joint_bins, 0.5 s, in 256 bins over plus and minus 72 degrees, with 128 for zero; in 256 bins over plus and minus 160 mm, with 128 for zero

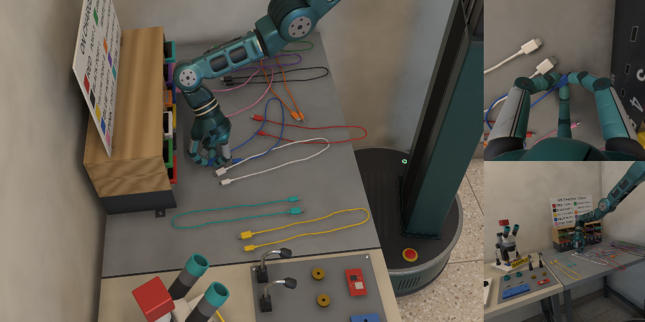R joints -26 44 33 33 -95 51, 504 272 18, 11 6 -99, 86 -50 6, 16, tips 0 -17 152, 14 8 152, -13 8 154. Torso joints 688. Base. Camera 245 1081 1058, 14 -61 -78, -99 -14 -6

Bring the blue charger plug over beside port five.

128 123 145 129 118 135 1 128 130 128 128 128 128 127 129 129 128 128 128 128
